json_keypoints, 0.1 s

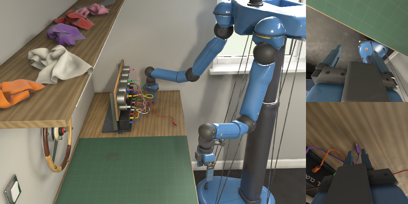R 440 -563 897, -8 -9 -99, -75 66 0, 27. L 439 386 982, 0 0 -100, 0 -100 0, 94. Base. Camera 928 1390 1958, -21 -85 -48, -97 26 -3
{"right": {"points": [449.7, -551.8, 1016.4, 457.5, -578.7, 897.4, 422.2, -547.6, 897.4]}, "left": {"points": [438.9, 386.2, 1101.9, 438.8, 329.2, 981.9, 438.8, 443.2, 981.9]}, "base": [0.0, 0.0, 0.000]}

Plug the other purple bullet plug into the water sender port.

{"right": {"points": [454.1, -546.0, 1000.8, 458.7, -577.0, 882.6, 422.9, -546.5, 882.5]}, "left": {"points": [439.2, 386.4, 1101.7, 439.2, 329.3, 981.7, 439.2, 443.3, 981.7]}, "base": [0.0, 0.1, 0.000]}
